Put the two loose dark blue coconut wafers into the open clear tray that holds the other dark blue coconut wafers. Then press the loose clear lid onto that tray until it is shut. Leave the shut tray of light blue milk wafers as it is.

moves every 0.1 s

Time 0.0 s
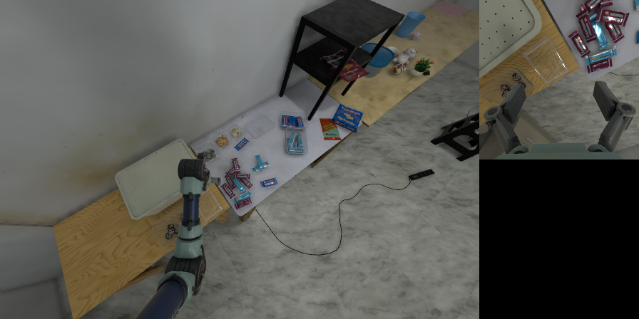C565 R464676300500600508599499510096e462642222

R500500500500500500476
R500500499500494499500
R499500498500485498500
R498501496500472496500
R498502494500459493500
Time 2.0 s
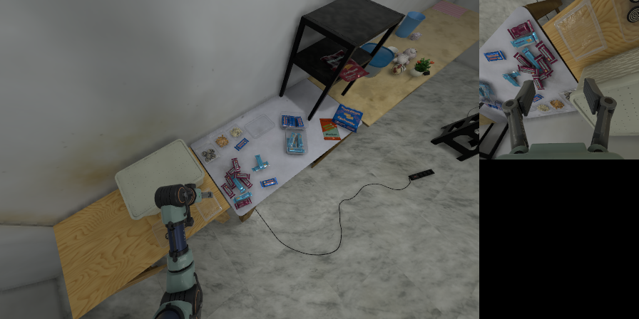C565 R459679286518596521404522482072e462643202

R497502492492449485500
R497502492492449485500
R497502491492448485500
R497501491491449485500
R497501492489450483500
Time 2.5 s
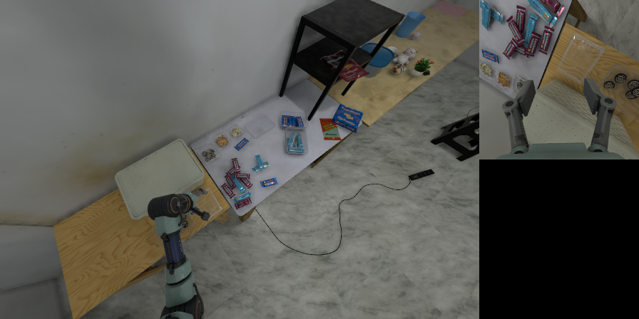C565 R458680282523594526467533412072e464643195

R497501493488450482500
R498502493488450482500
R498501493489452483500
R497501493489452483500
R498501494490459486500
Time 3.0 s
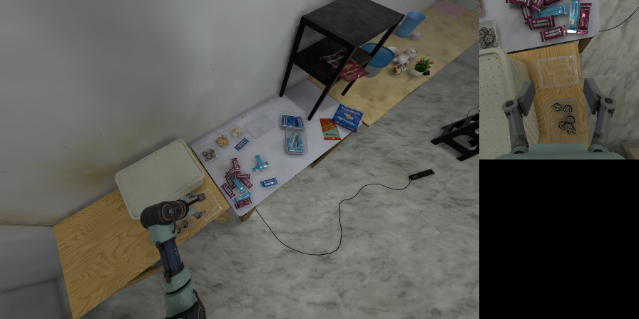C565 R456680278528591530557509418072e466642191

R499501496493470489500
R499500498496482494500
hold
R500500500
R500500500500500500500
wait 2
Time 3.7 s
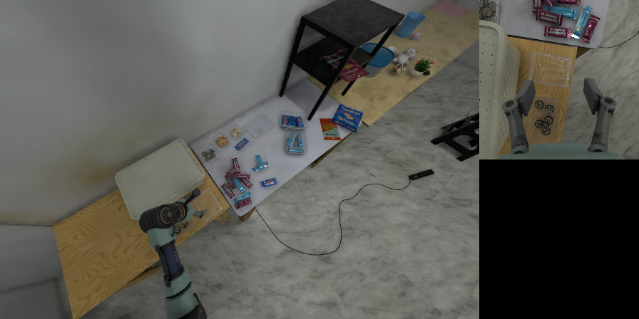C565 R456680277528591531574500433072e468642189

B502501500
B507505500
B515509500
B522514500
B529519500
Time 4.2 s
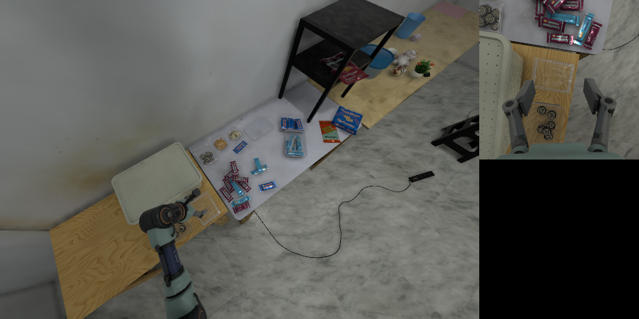C565 R456680277528591531574500433072e467642188

B536524500
B542527500
B548530499
B552533499
B555535500
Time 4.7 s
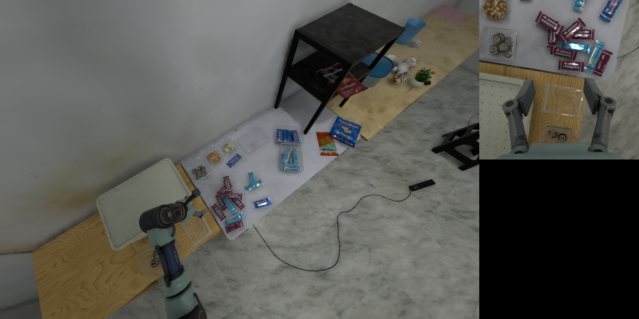C565 R456680278528591531574500433072e466642186

B557536500
B560538500
B560538499
B561539499
B560539500
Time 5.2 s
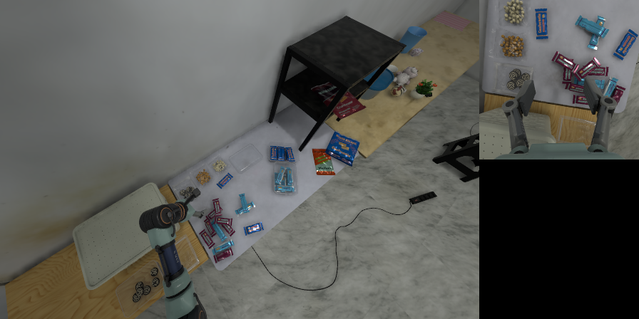C565 R456680277528591531574500433072e466642186

B557537500
B554534500
B552533499
B548531500
B540526500
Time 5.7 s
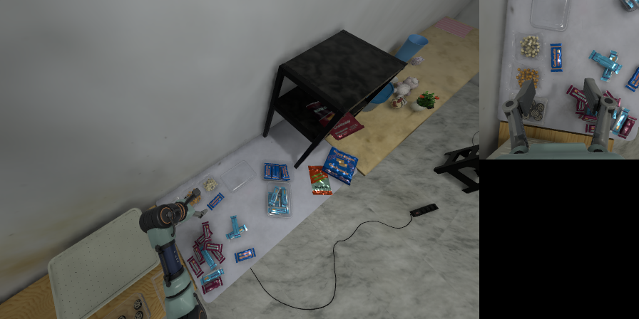C565 R456680277528591531574500433072e467642187

B535522500
B529518499
B522514500
B514509500
B507504500
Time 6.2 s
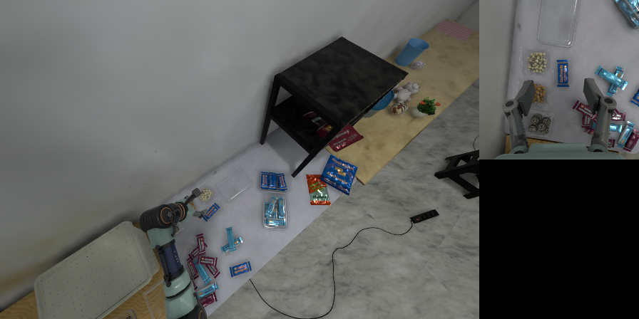C565 R456680278528591531574500433072e467642189

hold
hold
hold
hold
hold
R500502500
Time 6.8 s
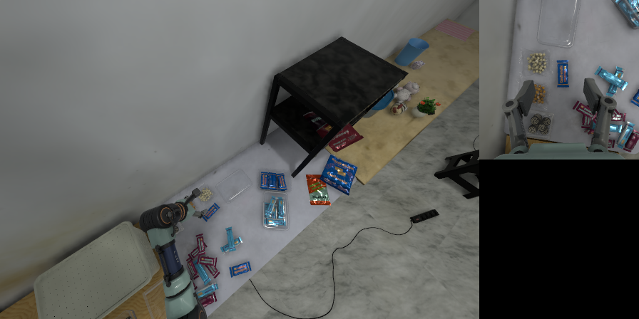C565 R456680277528591531574500433072e467642189

R500507500e500507500
R500513500e500514500
R500518500e500520500
R500522500e500521500
R500528500e500522499
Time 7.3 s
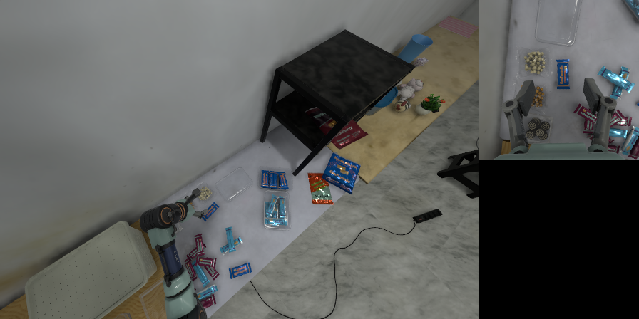C565 R456681277528591531574500433072e468641189

R500525500e500521499
R500521500e500521500
R500520500e500521500
R500521500e500522500
R500521500e500521500
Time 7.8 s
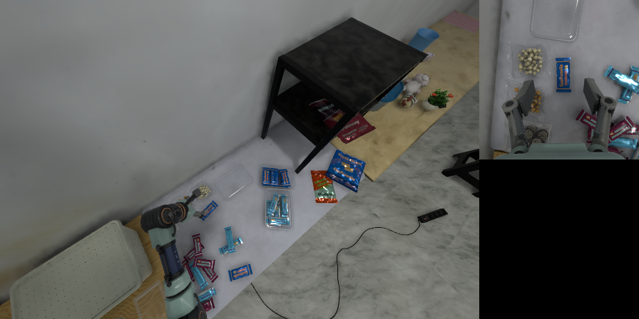C565 R456682277528591531574500433072e468641189

R500522500e500521500
R500522500e500521500
R500521500e500521500
R500520500e500521500
R500519500e500521500
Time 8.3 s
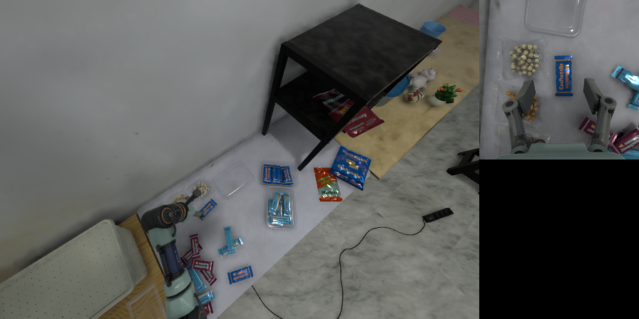C565 R456682277528591531574500433072e468641189

R500520500e500521500
R500521500e500521500
R500521500e500521500
R500519500e500522501
R500514500e499521501
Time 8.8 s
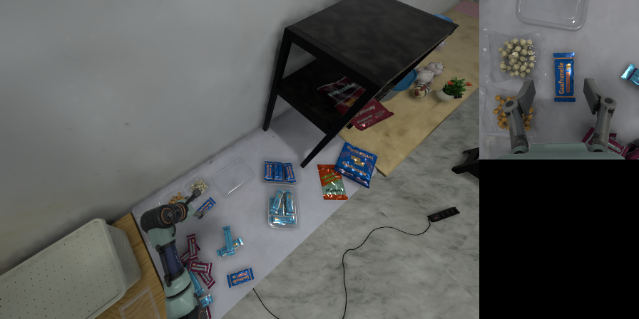C565 R456682277528591531574500433072e468642189

R500508500e500514501
hold
hold
hold
hold
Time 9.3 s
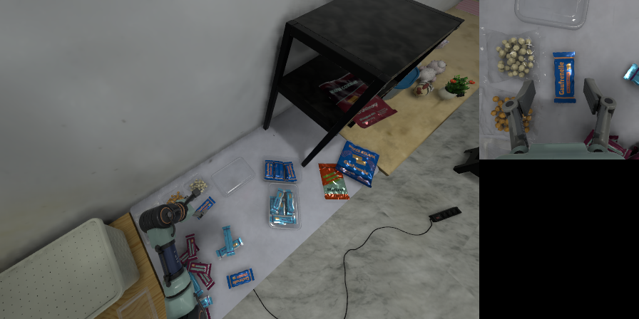C565 R456680277528591531574500433072e467642189

R504510499500501500494
R507519499
R508524498500501500500
R506524499500501500500
R503523499
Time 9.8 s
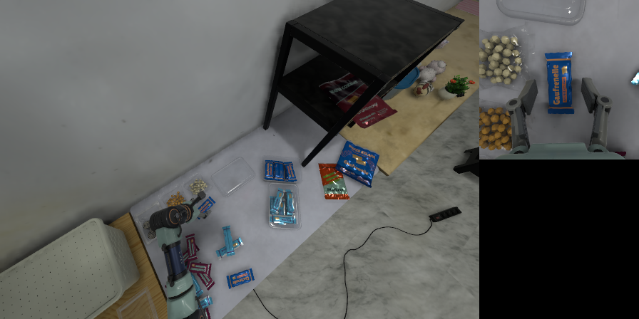C565 R459690277529591531573500431066e467641187

R501519499
R500512499
hold
hold
R500500500500500500479
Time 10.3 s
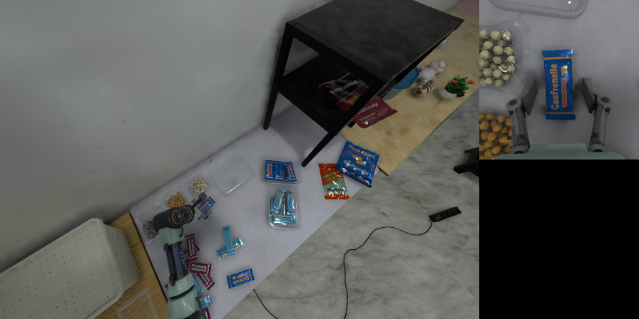C565 R459695277529591531573500431066e468641187

R500500500
hold
hold
hold
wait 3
R500490500
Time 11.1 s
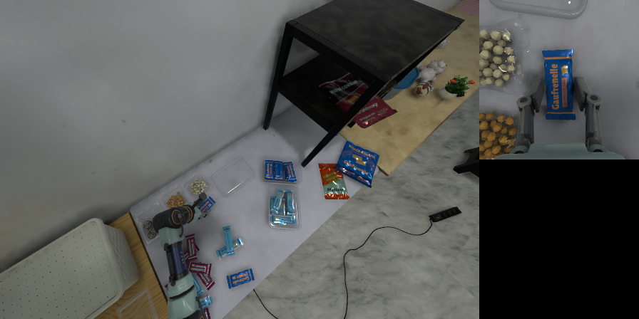C565 R459695277529591531573500431047e468641187

R501479500
R504466502
R508459504501503501500
R514465507506519507500
R520479508511536513500
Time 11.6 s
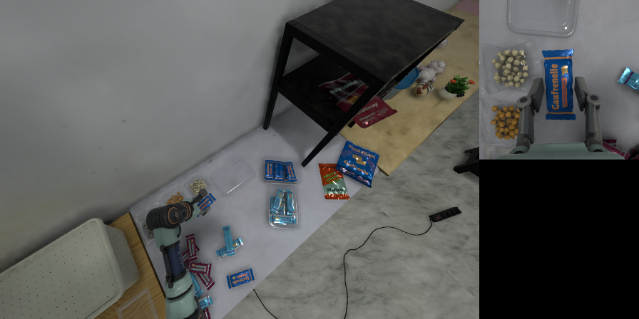C565 R462678278528591531565506424047e466642188

R527487511514545517500
R529492513514545518500
R532494514514547518500
R532494513514546517500
R532494513514547518500
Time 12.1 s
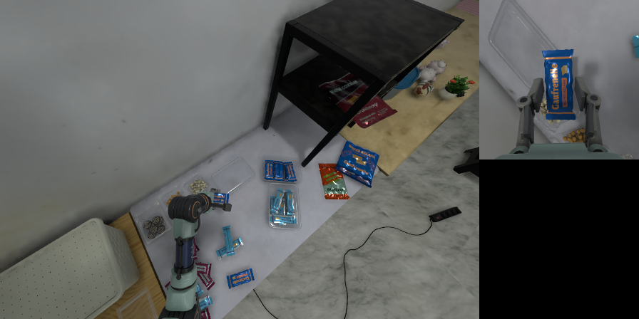C565 R476674284524592532491535407047e461643193

R532494513513546518500
R532494514512546518500
R532495514512546519500
R532496513512546519500
R531497513511546519500
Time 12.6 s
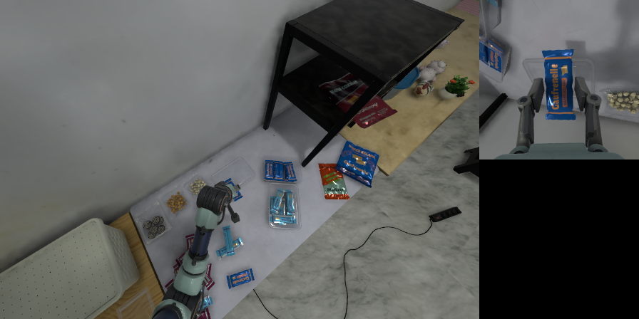C565 R495671292519592534411531467047e461643204

R530498513510546519500
R531499513510546519500
R532499513510547520500
R532499513510546520500
R532499513510547520500
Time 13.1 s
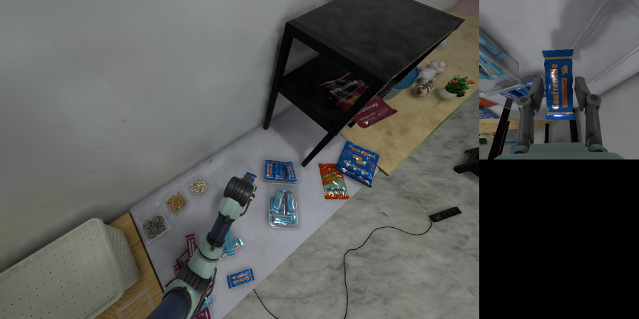C565 R512670299515592536414494550047e467643215

R531500513509546520500
R532500513508546521500
R533500513508546521500
R532500513507546521500
R531500513507546521500
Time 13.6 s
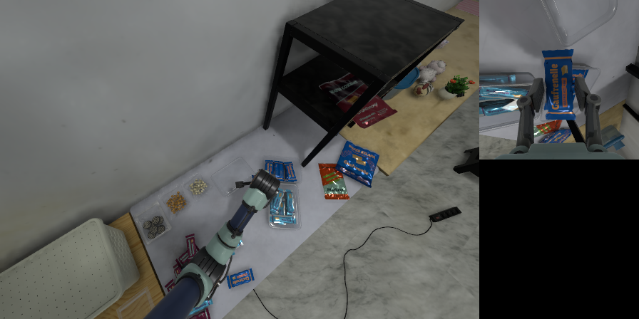C565 R529671306511592538488463592047e478639226

R531499514507546521500
R531499513507546521500
R532499513506546521500
R532499513505547522500
R532500513505547523500
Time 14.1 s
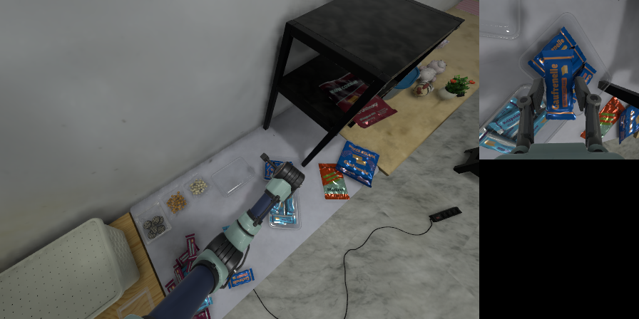C565 R546670314508591540574468560047e490633236

R531500512505545522500
R529500511504543521500
R525500511504538518500
R517502508503526512500
R510504504501515507500
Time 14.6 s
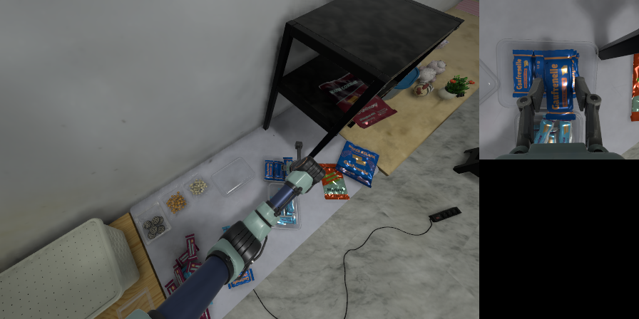C565 R560671319505591542600497495047e501624243

R504504501
hold
hold
hold
R503508504501499500500
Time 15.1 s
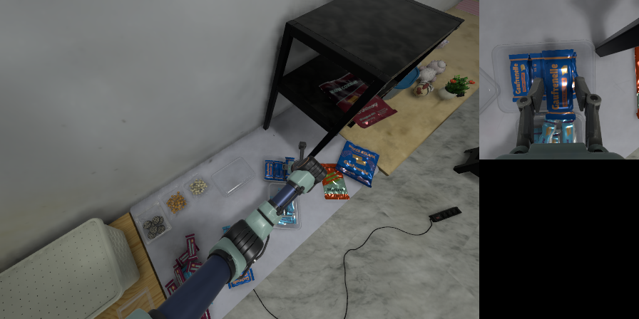C565 R561672320505591542599500490047e502624243

R506517507
R506521506500499500500
R503521504500499499500
R501520502
R500518501
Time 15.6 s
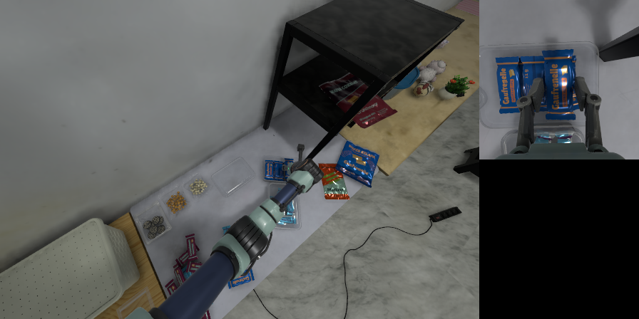C565 R563682322504590542600500491047e505620246

R500511504
R501505507500500500500
R501501509
R501501508500500500508
R500500505
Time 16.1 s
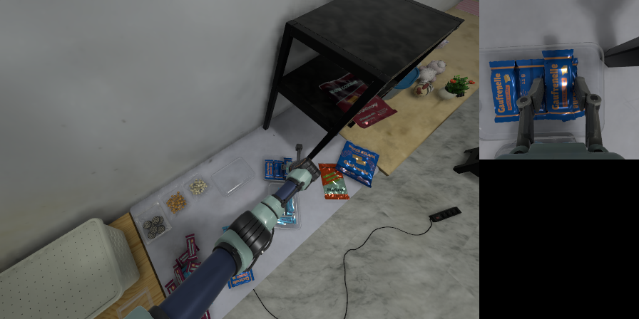C565 R563685326504590542600500491049e507617249

hold
R500500500
hold
hold
hold
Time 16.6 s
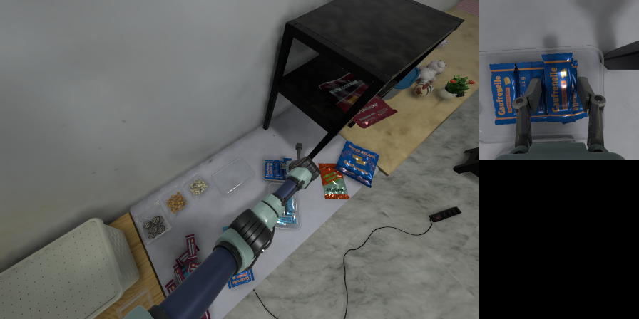C565 R563685326504590542600500491055e507616249

R500490500500498499500
R500480499500497498500
R496470492499497498500
R490466481498498498517
R481478465498504499500
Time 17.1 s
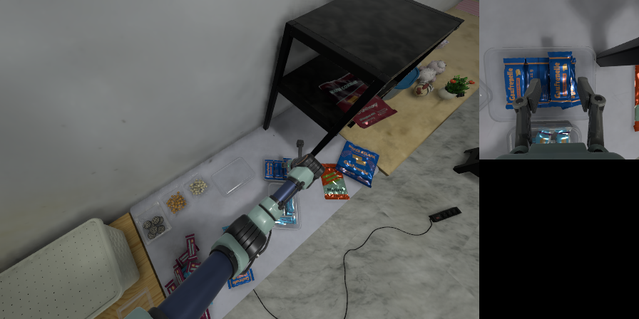C565 R561674323505591542600496495055e503622245

R474493452497510500500
R470503445497514501500
R470502445497515501500
R470502445497514501500
R469502444497514501500
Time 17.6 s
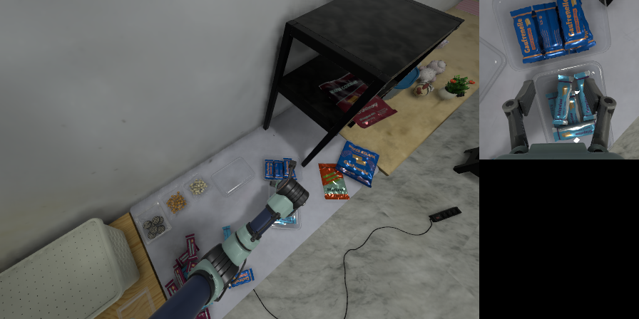C565 R547672295514592536596496473072e484638225

R470503444498515500500
R470503444498515500500
R470502445498515500500
R470502444498516500500
R469502444499517500500
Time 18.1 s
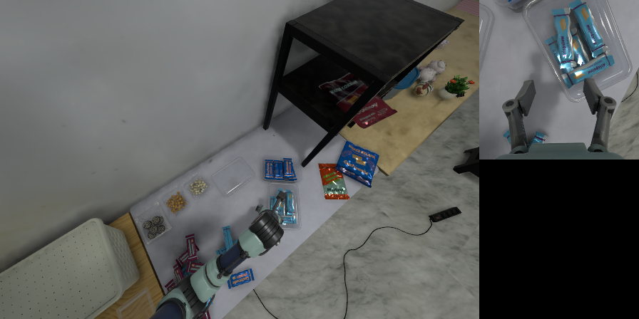C565 R531672266524593529585494448072e461643204

R470502444499518500500
R470503445500518500500
R471504445500518500500
R470505444500519500500
R471506446501519499500
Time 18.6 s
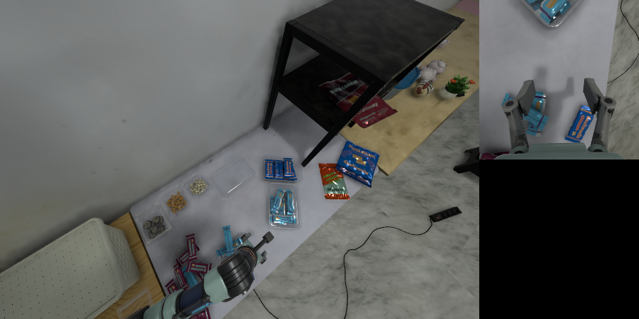C565 R515673236532593520564495423072e432637188

R471507445502520498500
R471508446503521498500
R475507454503520499500
R480506464502517499500
R486506472502513499500
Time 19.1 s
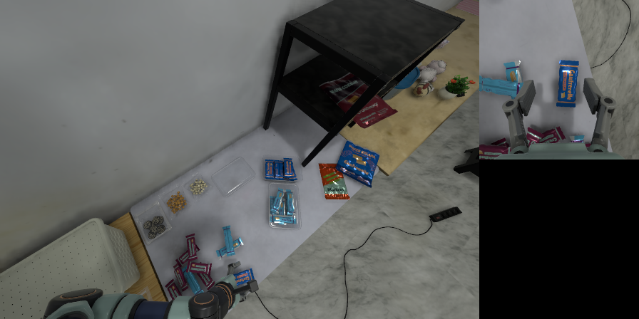C565 R502677211539591513534499406072e403621208

R490508481501509499500
R495508489
R497505494
hold
R500500499500501500500
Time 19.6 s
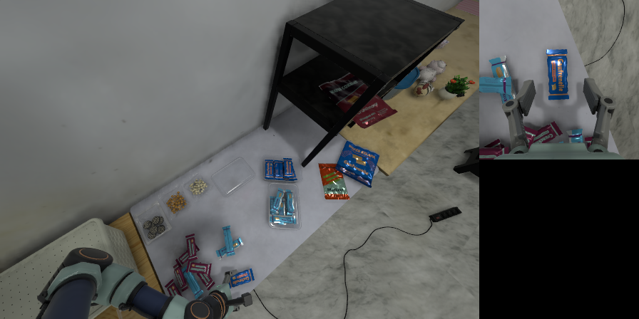C565 R499679206541591511527500404072e404619226

hold
hold
R503506501500500500494
R505513503
R506518504500499500500
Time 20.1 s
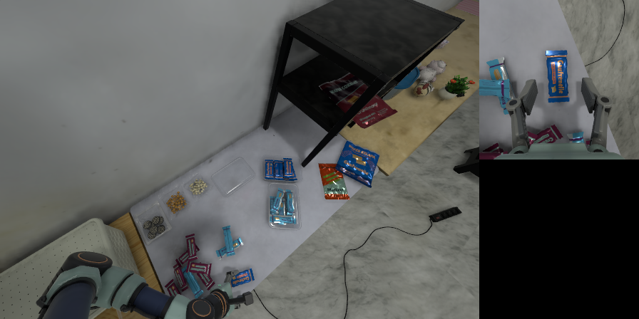C565 R500682207541591511526500403066e404620223

R506521504
R505521503
R503519502
R500516501
R500513500
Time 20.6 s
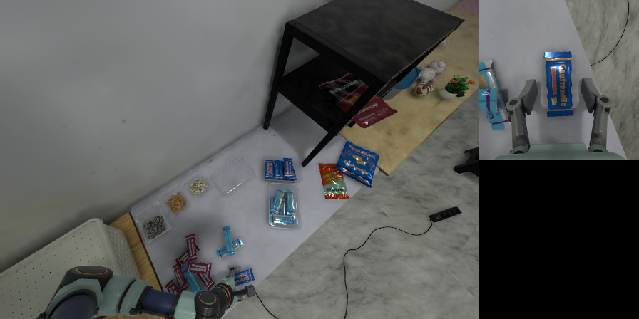C565 R502692208541591512527500404066e405623216

R500508500
hold
hold
R500500500499500501479
R500500500
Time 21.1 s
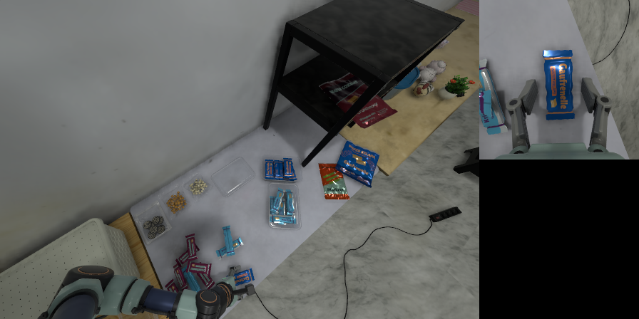C565 R502694208540591511527500404064e406623215

R500500500500500500500
hold
hold
hold
R500490500500498500500
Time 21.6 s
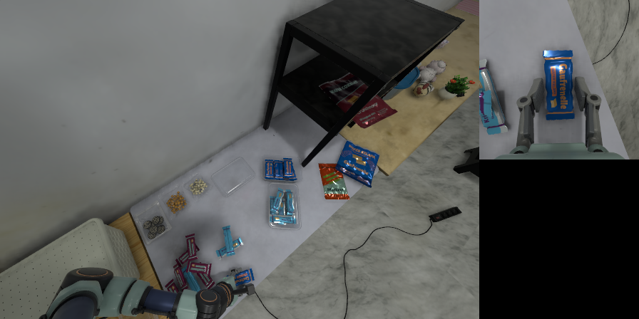C565 R502694208541591511527500404047e406623215

R500479500499497500500
R502465504497495499500
R505458510497492499500
R510464522497488500500
R515479535498485502500
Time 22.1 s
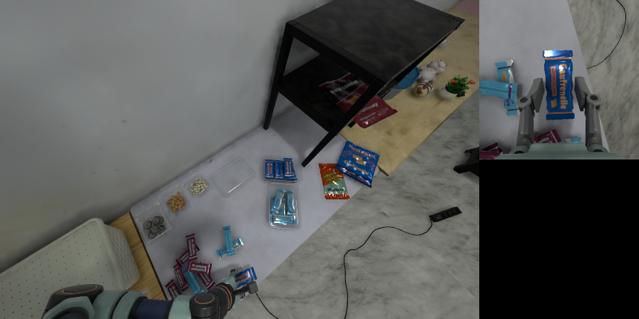C565 R504678213540591512538496408047e405623202

R519486544498483502500
R522488554498481502500
R524490559499480502500
R524491560499479502500
R524493561499479502500
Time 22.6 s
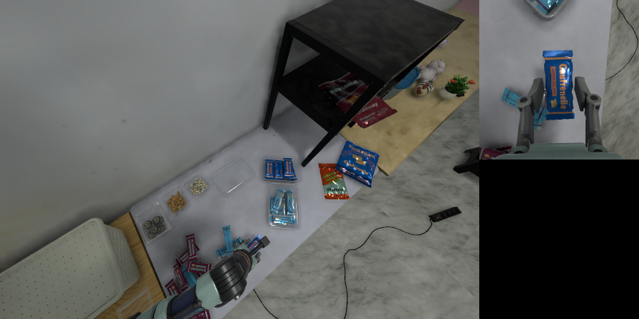C565 R515672239531593520567493426047e435637187

R524495561500479502500
R524497561501480501500
R524498561501480501500
R524499560501481501500
R524499559502482501500
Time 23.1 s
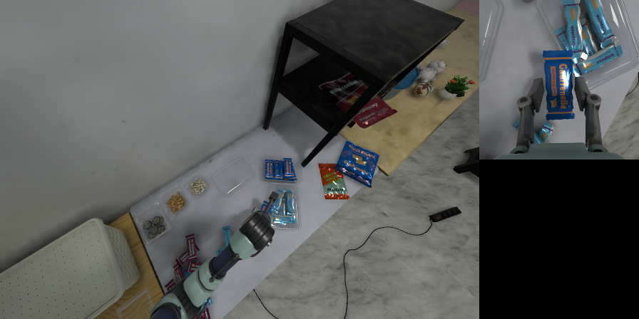C565 R527670271521594528588494454047e462643206

R524499560503483501500
R525499561503483500500
R525499560503484500500
R524499561504487501500
R523499556504490502500
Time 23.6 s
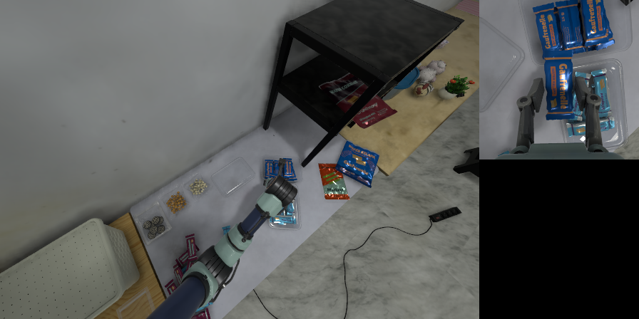C565 R539670302510593537598497480047e483638228

R521499551504491501500
R517500541504492501500
R511504527503495501500
R507505515502498500500
hold
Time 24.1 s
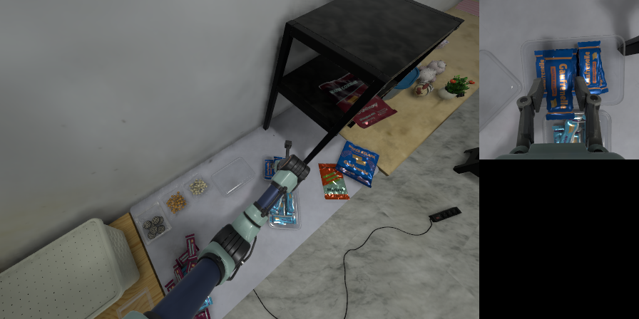C565 R547672321503591541600500491047e494629241

hold
hold
hold
R498506503500499500500
R495512506
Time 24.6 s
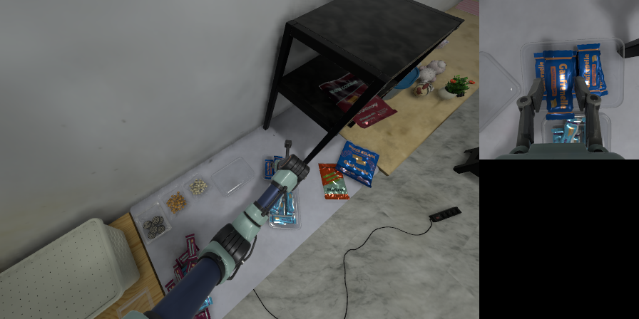C565 R547673322503591542600500492047e494629241

R494517507500499500500
R495518506500499500500
R497518504
R499517502
R500515500
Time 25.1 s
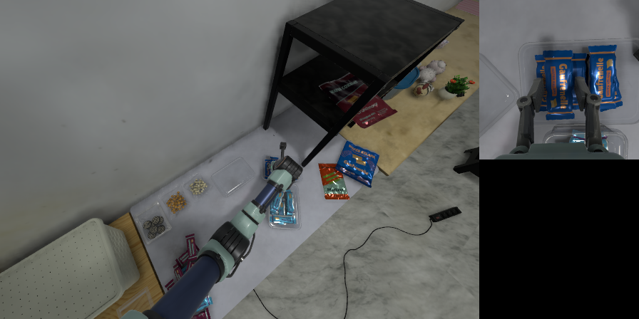C565 R545682324503591542600500493047e493629242

R500513499500500500508
R500508500
hold
hold
hold
hold
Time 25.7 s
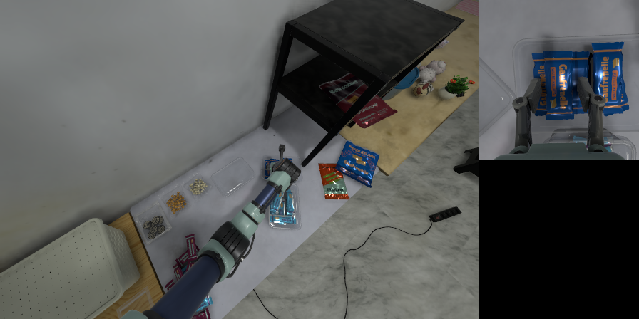C565 R545685324503591542600500493055e493629242

R500489500
R499479500500498499500
R494475502498489494500
R488478503494478488525
R481489505491467481500
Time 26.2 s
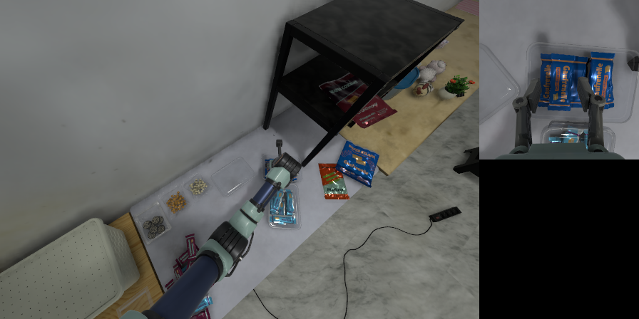C565 R542676325504592539599491509055e492629243

R477499507489459477500
R474506507487454477500
R474506507485453478500
R476506506484454480500
R475506506482454482500
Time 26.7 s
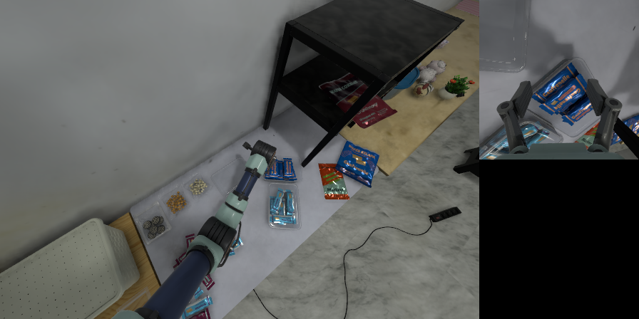C565 R530678328517595525551470581080e484630246

R475505507481453483500
R475505507480453485500
R477506506480455487500
R482506505482462490500
R487507504488474493500
